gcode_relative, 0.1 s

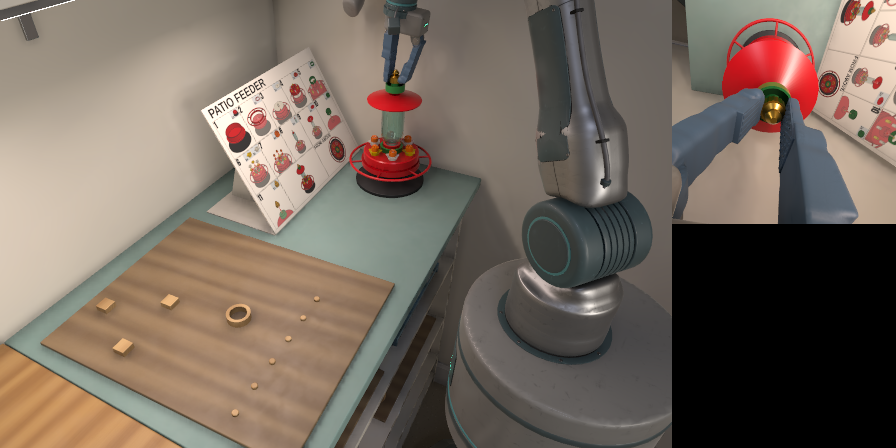R 489 -371 269, 9 0 -100, 99 -5 9, 22. Base. Camera 64 645 694, 39 -69 -61, -88 -48 -1

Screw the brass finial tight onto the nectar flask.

G91 G1 X0.6 Y2.2 Z-0.2 A0.3 B-0.3 C7.0 S34.0
